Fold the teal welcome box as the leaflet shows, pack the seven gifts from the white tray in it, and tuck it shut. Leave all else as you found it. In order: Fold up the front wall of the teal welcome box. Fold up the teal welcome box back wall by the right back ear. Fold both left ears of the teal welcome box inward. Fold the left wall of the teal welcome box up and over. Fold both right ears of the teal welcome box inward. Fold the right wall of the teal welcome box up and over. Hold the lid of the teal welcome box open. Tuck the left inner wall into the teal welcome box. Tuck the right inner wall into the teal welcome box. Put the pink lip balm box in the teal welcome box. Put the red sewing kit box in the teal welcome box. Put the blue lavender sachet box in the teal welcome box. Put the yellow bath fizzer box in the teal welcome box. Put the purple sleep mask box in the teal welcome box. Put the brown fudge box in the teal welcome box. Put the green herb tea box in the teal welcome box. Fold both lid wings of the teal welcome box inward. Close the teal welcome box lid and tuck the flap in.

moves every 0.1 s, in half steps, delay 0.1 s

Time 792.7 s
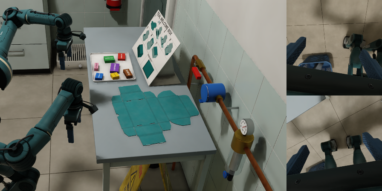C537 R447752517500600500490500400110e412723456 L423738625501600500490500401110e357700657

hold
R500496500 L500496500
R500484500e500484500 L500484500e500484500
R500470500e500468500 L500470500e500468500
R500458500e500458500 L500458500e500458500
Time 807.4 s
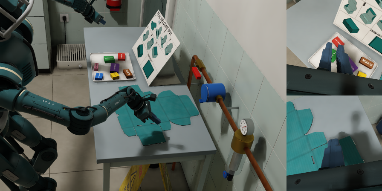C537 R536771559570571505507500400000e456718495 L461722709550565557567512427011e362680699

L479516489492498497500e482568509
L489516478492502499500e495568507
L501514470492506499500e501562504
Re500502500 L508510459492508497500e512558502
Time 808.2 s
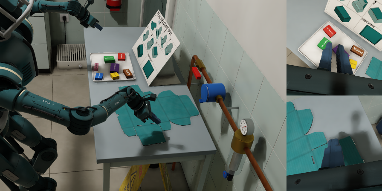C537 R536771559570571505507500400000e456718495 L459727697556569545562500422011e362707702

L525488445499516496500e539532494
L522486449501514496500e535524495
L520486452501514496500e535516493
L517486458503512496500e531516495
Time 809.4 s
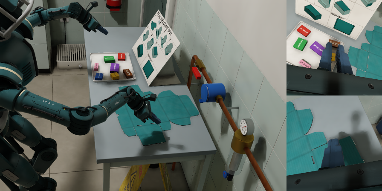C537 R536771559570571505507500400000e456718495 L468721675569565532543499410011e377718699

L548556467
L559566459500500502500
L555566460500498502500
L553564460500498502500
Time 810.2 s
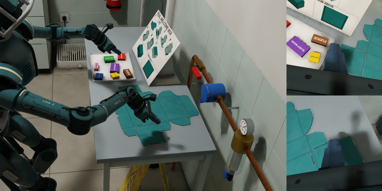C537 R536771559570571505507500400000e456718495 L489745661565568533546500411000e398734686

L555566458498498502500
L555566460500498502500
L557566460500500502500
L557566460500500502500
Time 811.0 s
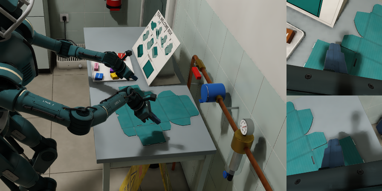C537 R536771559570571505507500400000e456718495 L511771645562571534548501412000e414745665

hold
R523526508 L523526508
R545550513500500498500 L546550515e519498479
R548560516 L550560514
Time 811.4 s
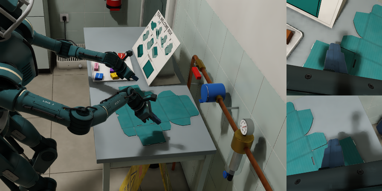C537 R538772560570571505507500400000e456719498 L513773646562571534547500412000e415745664

R541554512 L541554512
R523546508 L525544506
R510536504 L510536502
R502532500 L500532500
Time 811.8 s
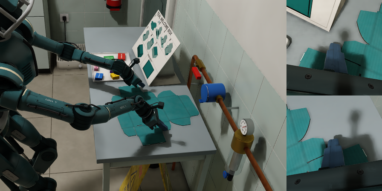C537 R547784563571571505507500400000e456725509 L522785648562571534547500412000e418745658

R496528499 L496528497
R484518496 L484518496
R473506492e501498468 L475506492
R465506489 L469508489500502502500
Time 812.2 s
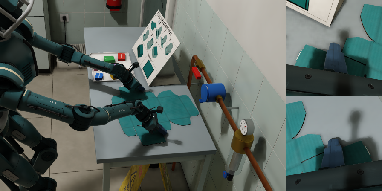C537 R546790562571570505507500400000e455728510 L521790648563570534547500412000e417747658

R462506484500502502500 L470508487
R458506481500504502500 L470508485500504502500
R455506479500506502500 L466508483500506502500
R449506476500506502500 L461508480499506504500e479504519
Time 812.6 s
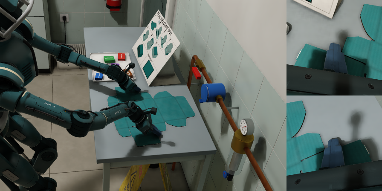C537 R538790560571570504506500400000e454727501 L515790645564570533545500411000e413749661

R443506473500506502500 L459506479500506502500
R440506472500506502500 L457508477497506504500
R438506472500508502500e488500458 L455508477497506504500
R438506472498508502500 L455506477499506504500
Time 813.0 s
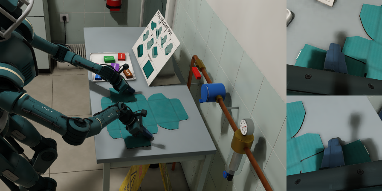C537 R527790554571570501501500400000e452728491 L508790641565570530541500409000e408751665

R438506472498506502500 L455506475499506504500
R440506472500506500500 L457506475500506502500
R441506473500506502500 L459506477500506502500
R447506478499504504500 L459506479
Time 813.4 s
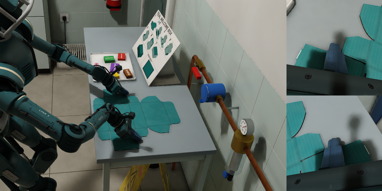C537 R514790549572569498497500400000e449729483 L499790636566570527537500407000e403753667

R454506481e491496478 L458506483
R462506484 L462506484
R468506487 L468506487
R481506491 L479506493
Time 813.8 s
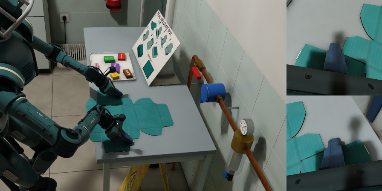C537 R505790545572569497495501400000e446729477 L491790633567570526536500407000e399754669

L490506496
hold
R496506497
R496502499 L496502499
R493480505499500504500 L491480495e507490507
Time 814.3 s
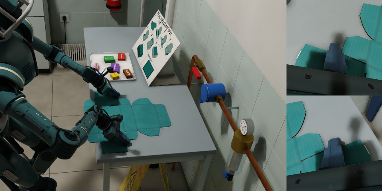C537 R503790544572570497495501400000e445729476 L489790632567570526536500407000e398755669

R491458517503498509500 L484456487499502504515
R488462541512490524500 L466456470497504504500
R478486565520480542500 L445478451497506506526
R471498581523476548500e517482521 L432490441499508506500
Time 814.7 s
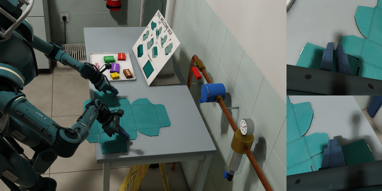C537 R501784548565576502498504400000e447726476 L485783628565572524534500406012e399753670

R469500584525476548500e520486529 L431494439499508506522
R468498586525476548500 L431494439499508508500
R466496586525476548500 L429496438499508508519
R465494586525476550500 L429494438497508506500e498516475
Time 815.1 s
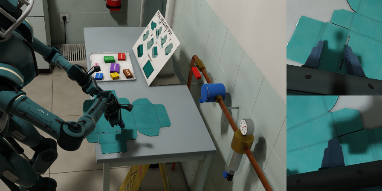C537 R494783566532591525511523403000e451723482 L470781615563575519528501404043e397757667

R465496582525478548500 L429496438497508508519
R471504572524480542500 L431496437499508508500
R475516557519482535500 L431496437499508506519
R485528534511490522500 L432500441499508506500
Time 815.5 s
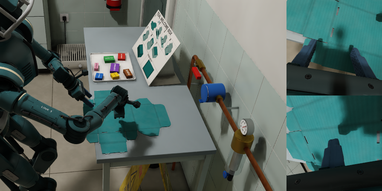C537 R488783583494590544515544412000e453727494 L454780601560578514522501402071e397762660

R492540515 L439512448497508506506e495518467
R497544506 L457538463497506506500
R500542502 L475560480
R500532500 L489566492
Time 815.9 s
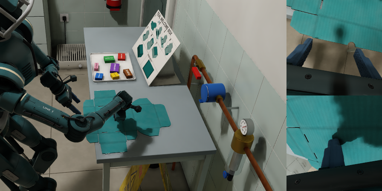C537 R485790589483586548514550415000e452732501 L441784590558581510517500401086e395766653

L500558498
L512542502
L522526503
L534514505
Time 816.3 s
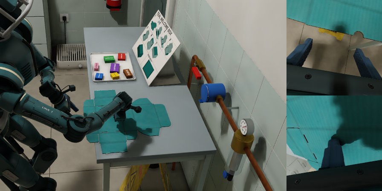C537 R486790589484586549514551415000e452733501 L440796589558581510517500401086e390767654

L541502508e521490505
L531486507
L518472503
L512464502
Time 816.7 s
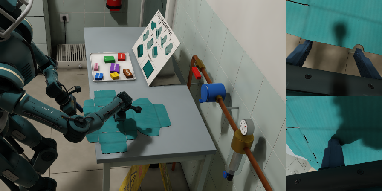C537 R486790589483586549514551415000e452733501 L447796591558581510517500401086e393766655

R500532500 L516462502
L522460503
L526460504500502502500
L532466505499502506500
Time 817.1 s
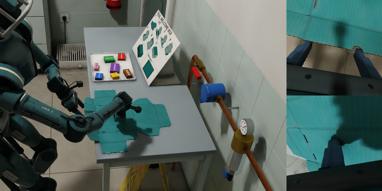C537 R486790589484586549514551415000e452733501 L449788591557582510517500401086e396765654

L536470504499500508500
L540476504498500510500
L542482506498500512500e533482493
L543490507498500514500
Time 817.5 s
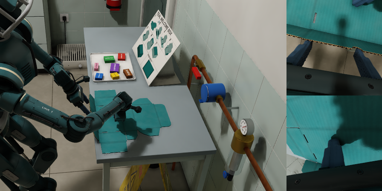C537 R486790589484586549514551415000e452733501 L455782592552585509516500401086e402763652

L545496509498500516500
L543504509497500520500
L537512508497500522500
L533518507496500524500
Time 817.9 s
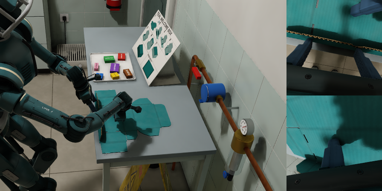C537 R486790589484586549514551415000e452733501 L463781593540591507517500401086e408760650

L528524504496500526500
L518528503496502528500
L508530503496502528500
L498532502496500526500
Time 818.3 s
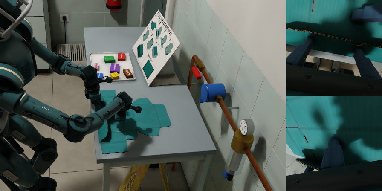C537 R486790589484586549514551415000e452733501 L468784594523597504517500401086e412758646

L492538501495500521500
L488544500495500517500e496504501
L486546500498500516500e495502507
hold
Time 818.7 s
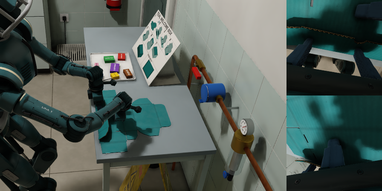C537 R486790589484586549515551415000e452733501 L467786593510600502517500401086e414757645

hold
L497534504
hold
hold
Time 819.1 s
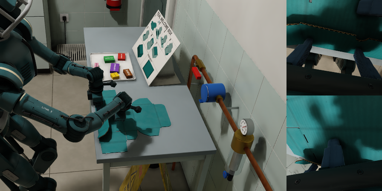C537 R486790589484586549515551415000e452733501 L466787593507600502517500401086e414756645

hold
R504510484494502497514
R513488470491504493510
R521472455487506490500
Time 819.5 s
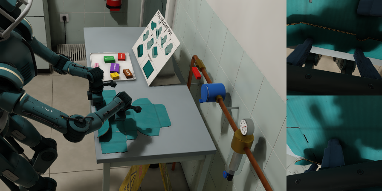C537 R486790589485586549515551415000e452732500 L466787593507600502517500401086e414757645

R525462455490506488514
R529468454485504492500e510460477
R537480447479502495525
R541490442474500496500
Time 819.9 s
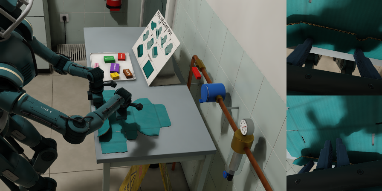C537 R490783579493591541515541410010e453726493 L466788593507600502517500401086e414757645

R542496438472500496534
R544496438472500496500
R544496438472500496529
R544496440472500496500
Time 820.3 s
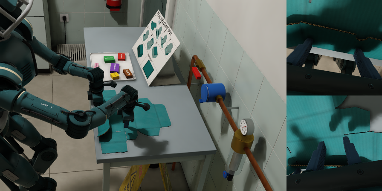C537 R499781565497597522516522404040e455720494 L466788593507600502517500401086e414756645

R541496444474500498500
R526500466484500500500
R510502489
hold
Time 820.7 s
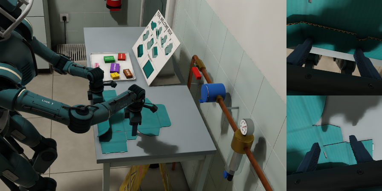C537 R507779554499600506516506401060e457716496 L466788593507600502517500401086e414756645

hold
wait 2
R504506501
hold
hold
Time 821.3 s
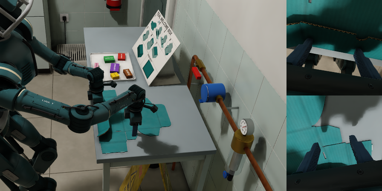C537 R507780554499600505516505401060e457716496 L466788593507600502517500401086e414756645

hold
R503528507
R504550511
R502556510e499518518
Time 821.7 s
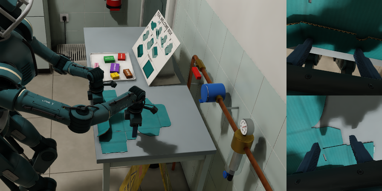C537 R507783555499600505516505401060e457717497 L466788593507600502517500401086e414756645

R501546508
R501530506
R501518508
R500510512
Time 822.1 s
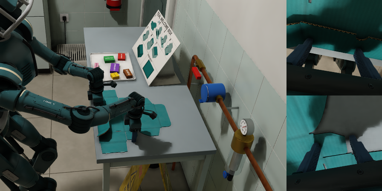C537 R507791556499600505516505401061e456721501 L466788593507600502517500401086e414757645

R500510516
R499510518502498500500
R497508518
R498502516
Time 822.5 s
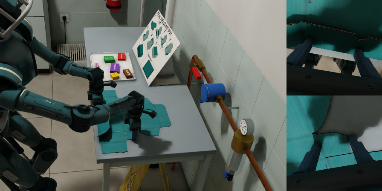C537 R507791558500600504516504401061e457721503 L466788593507600502517500401086e414757645

R498494514
R497486518
R497480520
R495476521
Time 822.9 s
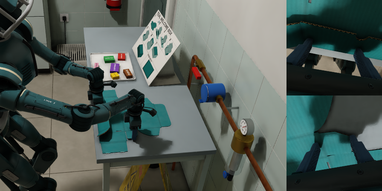C537 R507789559500600504517504401062e457720503 L466788593507600502517500401086e414757645

R494476525
R492478527
R491480531
R491484533
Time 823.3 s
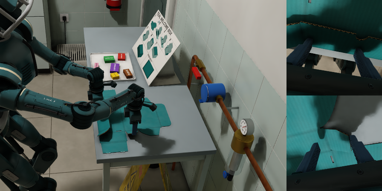C537 R507783561501600503517503401062e458718503 L466788593507600502517501401086e414757645

R491488535
R493492535
R493498533504500503486
R494504527503500507500
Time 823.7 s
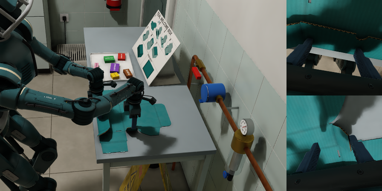C537 R506778566501600503517503401060e458716507 L466788593507600502517501401086e414757645

R495512519504500511479
R496522512500500514500
R498532502498500516483
R499542496496500516500
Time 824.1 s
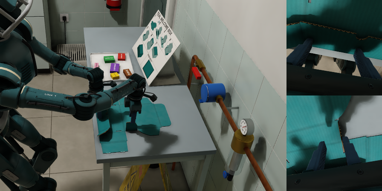C537 R506777569495600502517503401030e459715512 L466788593507600502517501401086e414757645

R500552488494500515485
R504526490496500512500
R504516488496500510487
R504510488497500506500
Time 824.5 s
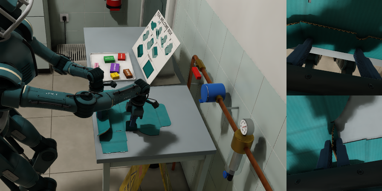C537 R505784567485599498516501401007e458718519 L466788593507600502517501401086e414757645

R503510494
R503510496
hold
hold
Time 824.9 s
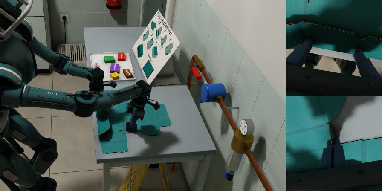C537 R506784565484599497517500402002e457718520 L466788593507600502517501401086e414757645

R500508498500502498508
R498506498501502496500
R492502497499502492500
R486498496500502488500e504494450
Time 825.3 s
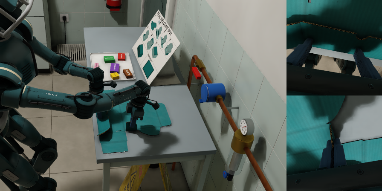C537 R506784565487599498517500401003e458718518 L466788593507600502517501401086e414757645

R483496495502500486500e503490444
R476494496502500486500
R472496496502500484500
R470498497502498484500
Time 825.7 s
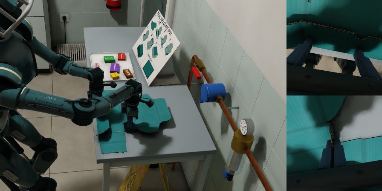C537 R502782564500600499516499401003e458716506 L465788593506600502516501401085e414757645

R468500499504498484500
R468504499502498484500
R468510499502498486500
R468514497502498486500
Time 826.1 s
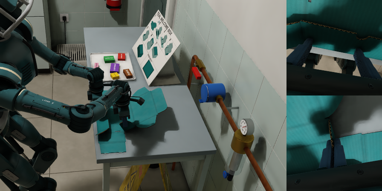C537 R497781563515599502515499401003e457716496 L465788593506600501515500401085e414757645

R468518497504498486500
R470522497502498486500
R474526498502498488500
R478526499502498488500
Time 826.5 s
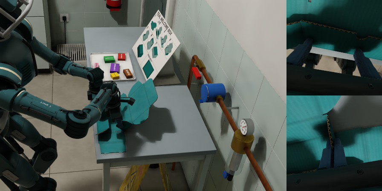C537 R493783562529596504515499401003e455717490 L465788593506600501515500401085e414757645

R480528499502498490500
R484528500501498492500
R490528500e498506498
R494528501500498502500
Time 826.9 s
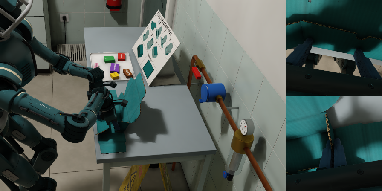C537 R490786562538592506516500401003e454719487 L465788593506600501516500401085e414757645

R498528502
R500526502
R502522502
hold
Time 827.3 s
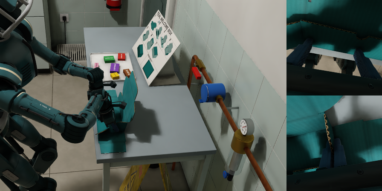C537 R489788562538592506516500401003e453720487 L465788593507600501516500401085e414757645

hold
hold
R502518502500498502490
R502524502
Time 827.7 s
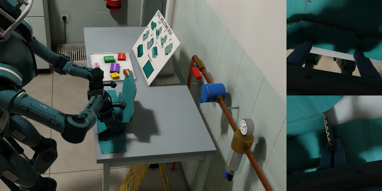C537 R489789562537593506516500401003e453720487 L465788593507600501516500401085e414757645

R504528503
R502530500 L498522502499500504487
R502532500 L492506501e502494510
L486486500499500504479e511482520
